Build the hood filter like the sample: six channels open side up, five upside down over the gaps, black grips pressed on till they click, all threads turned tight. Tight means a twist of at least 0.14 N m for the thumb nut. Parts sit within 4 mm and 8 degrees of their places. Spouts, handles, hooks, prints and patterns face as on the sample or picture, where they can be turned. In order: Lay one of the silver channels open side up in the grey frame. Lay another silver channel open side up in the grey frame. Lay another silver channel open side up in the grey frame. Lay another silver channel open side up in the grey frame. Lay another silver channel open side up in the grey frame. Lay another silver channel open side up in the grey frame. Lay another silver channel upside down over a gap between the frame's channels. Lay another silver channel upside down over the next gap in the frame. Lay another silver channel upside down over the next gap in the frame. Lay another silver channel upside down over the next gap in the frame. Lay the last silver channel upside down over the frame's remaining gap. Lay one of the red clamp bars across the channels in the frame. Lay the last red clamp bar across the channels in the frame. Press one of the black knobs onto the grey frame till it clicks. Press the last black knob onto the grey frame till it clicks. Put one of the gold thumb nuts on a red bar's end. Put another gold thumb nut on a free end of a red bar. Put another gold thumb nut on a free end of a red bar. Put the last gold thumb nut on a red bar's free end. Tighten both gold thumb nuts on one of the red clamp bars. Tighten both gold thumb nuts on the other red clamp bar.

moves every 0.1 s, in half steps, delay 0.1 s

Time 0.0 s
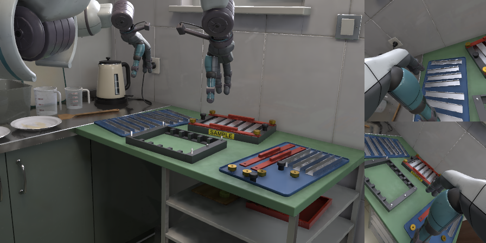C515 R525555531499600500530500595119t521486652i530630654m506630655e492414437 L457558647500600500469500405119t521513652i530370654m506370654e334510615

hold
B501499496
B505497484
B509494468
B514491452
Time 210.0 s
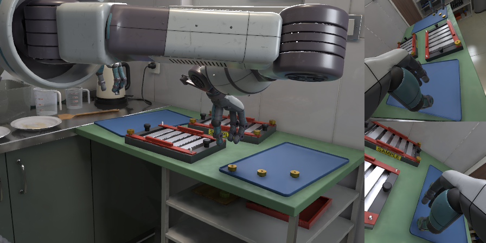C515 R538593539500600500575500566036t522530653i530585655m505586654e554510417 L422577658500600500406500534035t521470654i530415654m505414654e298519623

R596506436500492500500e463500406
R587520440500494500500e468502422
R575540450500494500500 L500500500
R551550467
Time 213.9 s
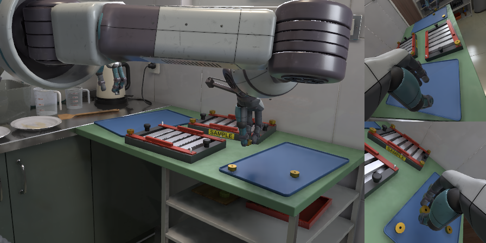C515 R549592540500600501550499587017t521540652i530578655m506577654e550508405 L422578658499600500406500534035t521470654i530415654m505414654e298519623

R435500587501460502500
R435498587501458502500e522490594
R435500587501458502500e519486598
R435500589502460499500e515488600
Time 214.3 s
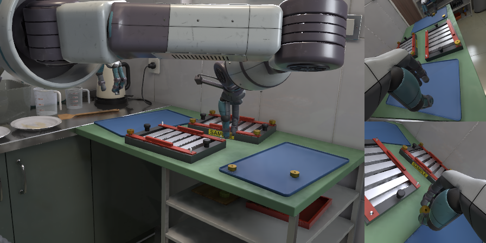C515 R536592557500600500523500597017t522539653i530578654m506576653e555506423 L422577658499600500406499534035t521470654i530415654m505414654e298519623

R435500589502460499500e512490601
R435498587502460501500e506490604
R435500587501460502500e504488603
R435498587500460500500e499490606
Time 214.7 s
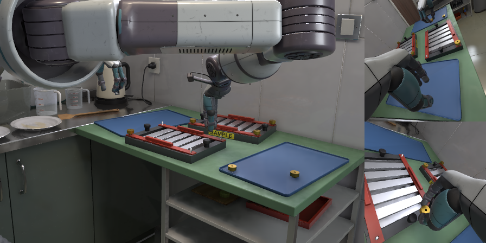C515 R522592575500600500495500600017t522539653i530578654m506576653e558503444 L422578658499600500406499534035t521470654i530415654m505414654e298519623

R435498587500460500500e493496608
R435500587502460499500e489504603
R435500589502460501500e484514606
R435502587501460502500e480526605
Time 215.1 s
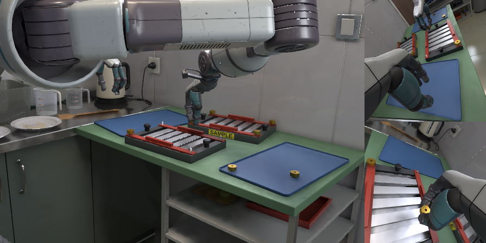C515 R509591592500600500467500594017t522539653i530578654m506576653e556502466 L422577658499600500406500534035t521470654i530415654m505414654e298519623

R435498587500460500500e476532600
R435498587502458499500e470538602
R435502587502458499500e463544606
R435498589502460499500e455542608
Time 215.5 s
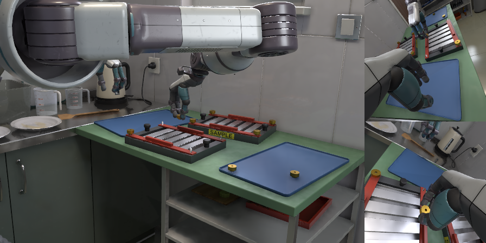C515 R496592610499600500442500581017t522539653i530578654m506576653e551508487 L422578658499600500406499534035t521470654i530415654m505414654e298519623

R436506584502462499500e450542603
R441518577502464499500e447546594
R456528558502472499500e455542575
R476532532500486500500e471532544
